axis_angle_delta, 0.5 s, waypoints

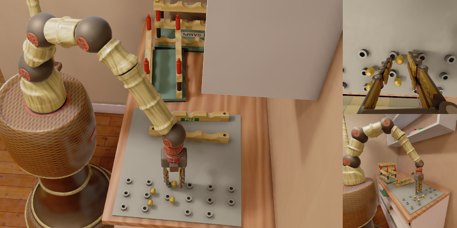R 597 -194 54, 0 0 -100, 98 22 0, 38. Base. Camera 780 -1079 1484, -14 64 -76, 98 21 -1

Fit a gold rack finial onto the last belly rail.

position: 0.0 0.0 -0.7; rotation: 0.12 -0.98 -0.18 0.2; gripper: 0.0
